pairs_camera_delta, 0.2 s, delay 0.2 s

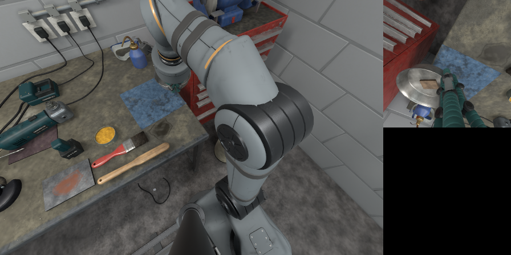R -63 -152 530, -7 14 99, 22 97 -12, 7. Base. Camera 1393, 0 -45 -89

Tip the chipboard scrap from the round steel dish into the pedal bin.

position x=+1 y=+0 z=-1 rotation rx=+0.4 ry=-0.3 rz=+0.1 grip=-7 | base forward=+101 left=-7 turn_left=+8.1
